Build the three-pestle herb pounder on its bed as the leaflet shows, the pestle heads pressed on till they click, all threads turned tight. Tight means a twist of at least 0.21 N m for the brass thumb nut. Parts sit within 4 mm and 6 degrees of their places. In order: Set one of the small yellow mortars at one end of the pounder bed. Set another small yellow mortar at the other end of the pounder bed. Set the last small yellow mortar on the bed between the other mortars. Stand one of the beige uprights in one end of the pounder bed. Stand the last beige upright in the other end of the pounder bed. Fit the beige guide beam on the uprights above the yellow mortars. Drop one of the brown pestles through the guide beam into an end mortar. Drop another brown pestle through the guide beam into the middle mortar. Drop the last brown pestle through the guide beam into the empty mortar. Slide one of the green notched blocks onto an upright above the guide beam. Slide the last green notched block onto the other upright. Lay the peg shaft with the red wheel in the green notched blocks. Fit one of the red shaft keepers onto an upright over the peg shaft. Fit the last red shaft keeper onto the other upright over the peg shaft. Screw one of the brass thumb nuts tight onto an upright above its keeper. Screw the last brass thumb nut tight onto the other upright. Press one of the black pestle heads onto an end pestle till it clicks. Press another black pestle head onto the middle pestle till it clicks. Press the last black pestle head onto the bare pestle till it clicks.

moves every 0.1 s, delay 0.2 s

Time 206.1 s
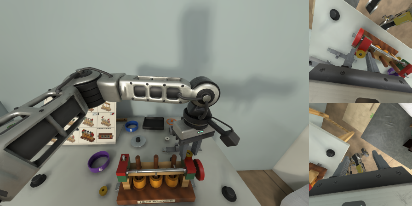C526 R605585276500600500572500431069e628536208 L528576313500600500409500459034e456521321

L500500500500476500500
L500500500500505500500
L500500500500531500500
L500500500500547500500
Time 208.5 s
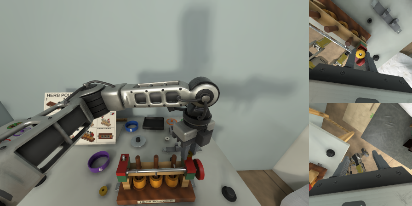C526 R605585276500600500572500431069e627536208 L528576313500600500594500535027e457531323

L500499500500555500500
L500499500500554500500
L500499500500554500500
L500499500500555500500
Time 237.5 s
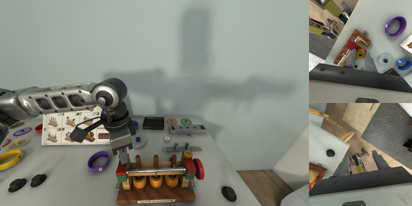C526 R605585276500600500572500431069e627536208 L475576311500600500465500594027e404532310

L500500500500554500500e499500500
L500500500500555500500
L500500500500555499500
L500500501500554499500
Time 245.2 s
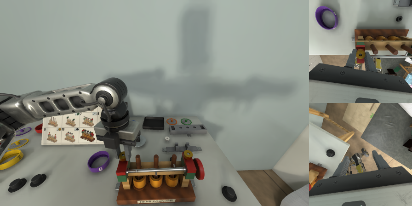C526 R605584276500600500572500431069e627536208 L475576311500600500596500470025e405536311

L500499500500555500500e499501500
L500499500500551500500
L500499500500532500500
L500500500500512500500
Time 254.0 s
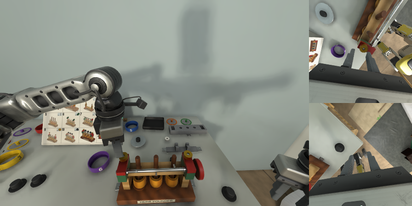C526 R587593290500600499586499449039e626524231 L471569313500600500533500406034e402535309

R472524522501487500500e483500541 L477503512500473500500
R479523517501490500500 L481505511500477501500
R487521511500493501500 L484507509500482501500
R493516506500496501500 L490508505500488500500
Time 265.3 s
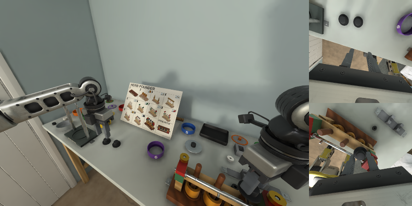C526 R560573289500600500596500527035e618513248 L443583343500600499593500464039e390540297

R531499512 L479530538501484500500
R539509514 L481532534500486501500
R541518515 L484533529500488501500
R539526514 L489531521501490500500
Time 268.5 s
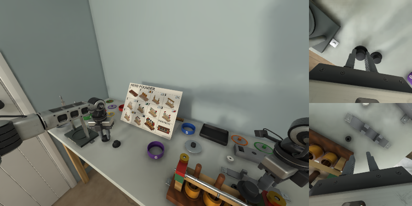C526 R590597300500600500596500527035e625526239 L430609367500600500600500501026e397549304

L538467479
L542472477
L544476477
L545479477
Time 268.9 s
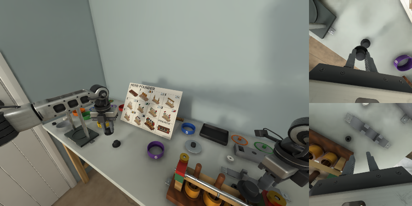C526 R590597300500600500596500527035e625526239 L442593361500600501600500501026e397543305

L545481476
L546482475
L546484475
L547485475
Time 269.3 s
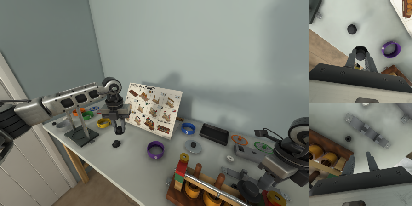C526 R590597300500600500596500527035e625526239 L461583351500600501600500501026e403541310

Re500499500 L547486475e530486516
L547487475e531481514
L547488475e535483513
L548489475e538487512
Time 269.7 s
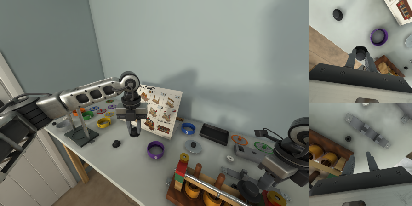C526 R590597300500600500596500527035e625526239 L482576340500600500600500501026e415538317

L548490475e540481509
L548491475e543483507
L547491474e544487504
L548492474
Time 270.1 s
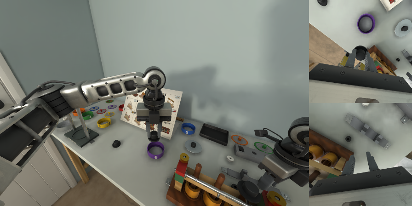C526 R590597300500600500596500527035e625526239 L502571329500600500600500501026e432530322

L548494475
L548494475
L546496475
L544498476
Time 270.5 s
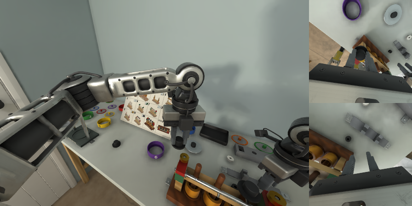C526 R590597300500600500596500527035e625526239 L523568317500600500600500501026e452525322

L537500481
L529503485
L518505490
L510506495
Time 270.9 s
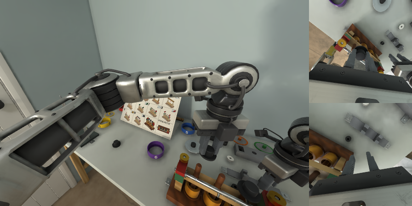C526 R590597300500600500596500527035e625526239 L541567307500600500600500501026e471523318

hold
L501501500
hold
hold
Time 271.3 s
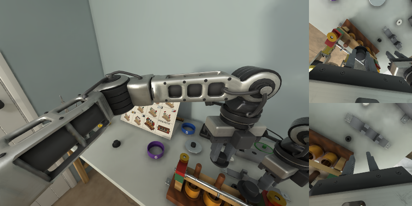C526 R590597300500600500596500527035e625526239 L547569305500600500600500501026e476524316

hold
L500502493
L500504486
L500506483
L500508485
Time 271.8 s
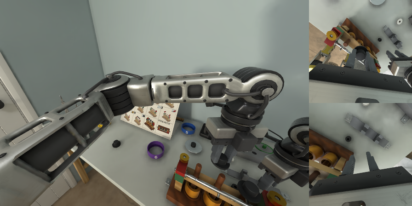C526 R590597300500600500596500527035e625526239 L547569303500600500600500501026e477524316

L501510491
L501511497
L500510499
L499510500
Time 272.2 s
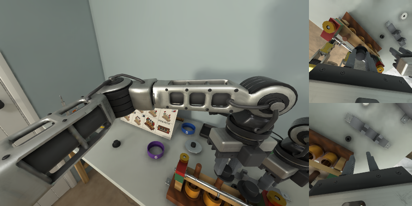C526 R590597300500600500596500527035e625526239 L547573298500600500600500501026e478525316

L500510501
L500509501
L500505500
hold
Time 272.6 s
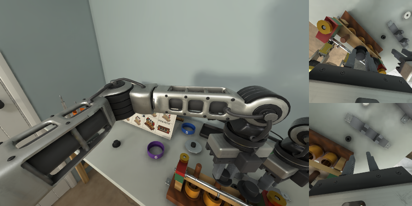C526 R590597300500600500596500527035e625526239 L547578298500600500600500501026e478528316

hold
L500505500
L500508500
L500511500
L500514501
L500516501
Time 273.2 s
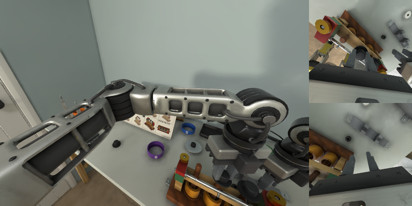C526 R590597300500600500596500527035e625526239 L547578298501600500600499501026e478528317

L500517501
R501501501500500500500 L500518501
hold
hold
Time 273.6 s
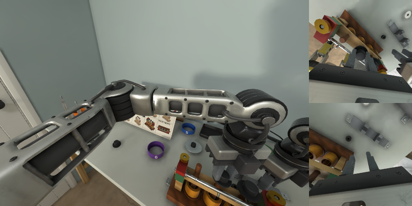C526 R590597300500600500596500527035e625526240 L548579298501600500600499501026e478529317

R510498499 L500509501
R520496497 L500502501500500501510
R530495494 L500500501500500501508
R534495491 L499498500
R532498491 L500490500
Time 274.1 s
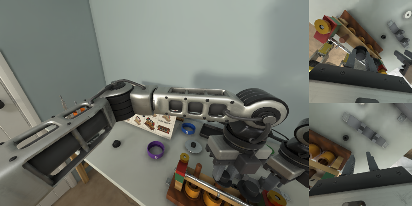C526 R594596299500600500596500527035e626527236 L547578297500600500600500501031e478528316

R526502493 L499482501
R517505496 L494480504
R508506498 L487483509500499500505
R503504500 L476488516
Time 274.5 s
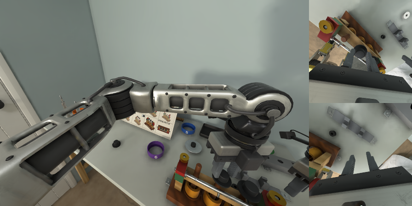C526 R607595296499600500596501527035e628530227 L547574298500600500600500501034e478526316

L465493522500498500500
L458497526500498500500
L455499528500497500500
L455501529500497500500
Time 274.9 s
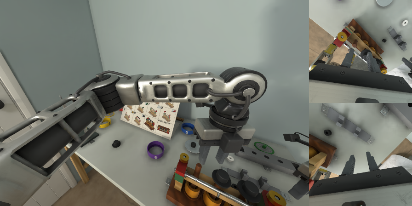C526 R610597295500600500596500527035e628530226 L537569304500600500600500503039e467524319

L455503529500497501500
L454505529500497501500
L454506529500497501500
L455507529500496500500
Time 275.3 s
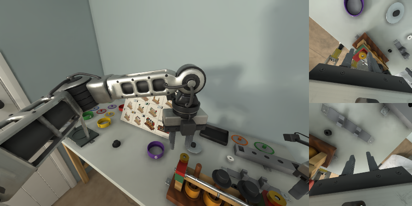C526 R610597295500600500596500527035e628530226 L518569316500600500600500507039e447526323

L456508529500496500500
L456509529500496500500e462505490
L455510529500497501500
L455512528500497500500
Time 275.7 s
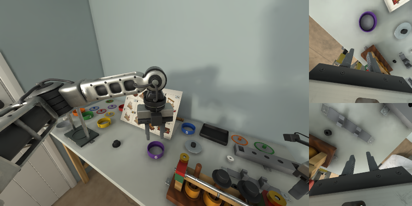C526 R609597295500600500596500527035e628530226 L498572329500600500599500513039e428530321

L456514528500496500500
L456515528500496501500
L457516528500497501500
L458518528500497500500
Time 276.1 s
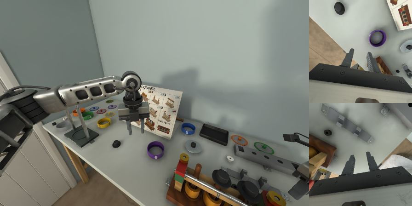C526 R610597295500600500596500527035e628530226 L479577341501600500598499518039e412534315

L459521527500496500500
L460525525501497500500
L463529524501497500500
L469535520
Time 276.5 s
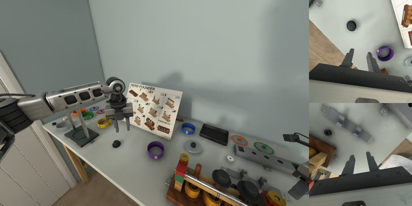C526 R610597295500600500596500527035e628530226 L460585353500600499597500523039e404538310

L476538515500498501500
L487536508e499509498
L496530503501499500500e501507500
L500521501e501506500
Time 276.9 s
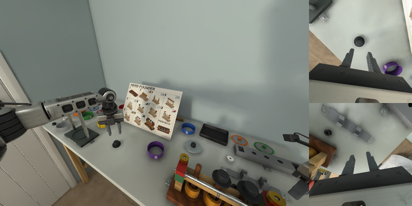C526 R609597295500600500596500527035e628530226 L447600362500600499596500526039e400543307

L500513500e501504501
L500506500
hold
hold
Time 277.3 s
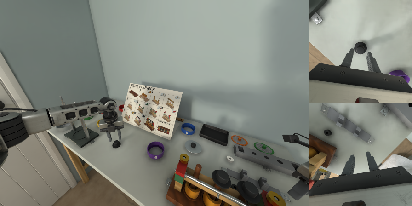C526 R610597295500600500596500527035e628531226 L445610363500600500596500527039e401545307

hold
hold
L500509500
L500518500
L501518500
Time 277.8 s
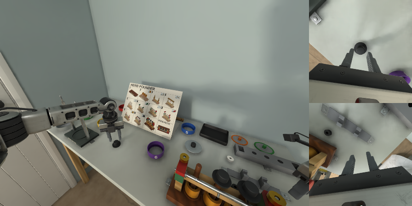C526 R609597295500600500596500527035e628530226 L445610363500600500596500527039e401545307

L500513500
L500508500
L500505500500500500461
hold
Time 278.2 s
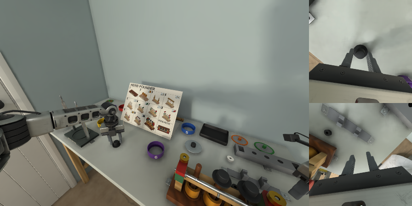C526 R609597295500600500596500527035e628530226 L445616363500600500596500527039e401547308

L501501500
hold
hold
L500501500
hold
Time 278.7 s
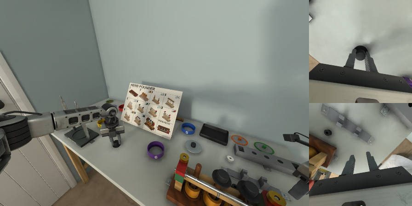C526 R609597295500600500596500527035e628530226 L446618363500600500596500527026e402548308

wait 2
L500491500
L500479499
L503466498
L507458496
L516456491
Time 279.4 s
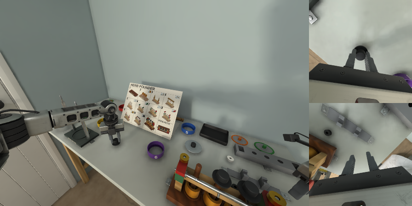C526 R609597295500600500596500527035e628530226 L446612363500600500596500527026e401546307

L525460485
L533465481
L536469479
L538472478
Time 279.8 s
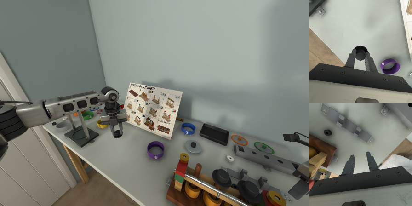C526 R609597295500600500596500527035e628530226 L454594358500600500596500527026e401541308

L539475477e517488511
L541479476e522487513
Re500497499 L542481475
L542482475
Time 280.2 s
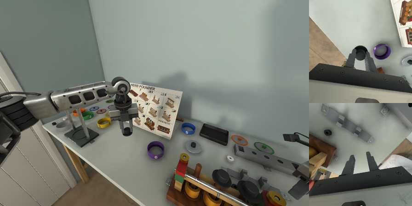C526 R610597295500600500596500527035e628530226 L471582348500600500596500527026e407536312

L542483475
L543485475
L544486475
L544487474
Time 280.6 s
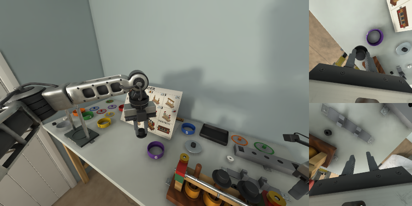C526 R609597295500600500596500527035e628530226 L489575337500600500596500527026e419532318

L544488474
L544490474
L544492474
L543494475
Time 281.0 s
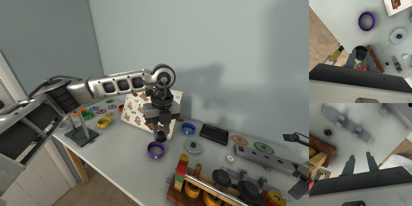C526 R609597295500600500596500527035e628530227 L508569326500600500596500527026e435528322

L540496477
L533500481
L525503485
L515505491
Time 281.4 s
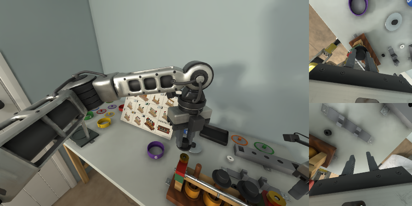C526 R609597295500600500596500527035e628530227 L526567315500600500596500527026e453525322

L508506495
hold
hold
L500500500
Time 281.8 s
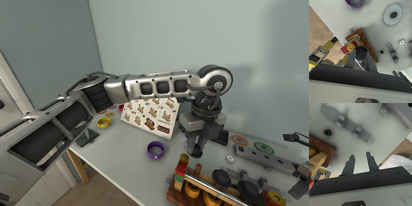C526 R609597295500600500596500527035e628530226 L532569312500600500596500527026e461525321

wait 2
L502502493
L504503486
L504505484
L503507486
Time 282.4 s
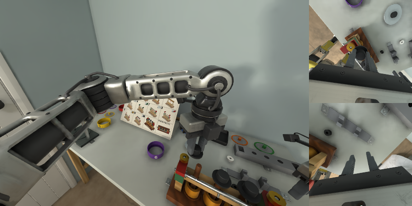C526 R610597295500600500596500527035e628530226 L532569310500600500596500527026e462525321

L502510491
L501511496
L500511499
L500510500
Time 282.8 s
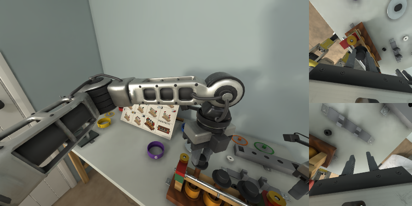C526 R609597295500600500596500527035e628530226 L534572305500600500596500527026e464527321

L500510501
L500509501
L500505500
hold
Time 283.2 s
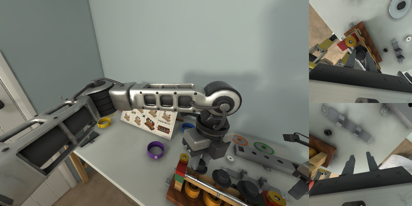C526 R609597295500600500596500527035e628530226 L534577305500600500596500527026e464529321

L500501500
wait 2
L500504500
L500508500
L500511500
L500514500
L500516501
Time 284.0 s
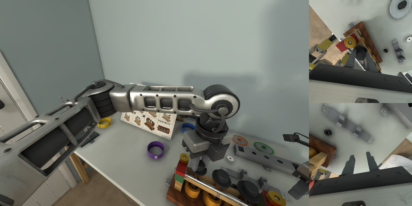C526 R610597295500600500596500527035e628530227 L534578305501600500596499527026e464530321

L499517500
hold
L500518501
hold
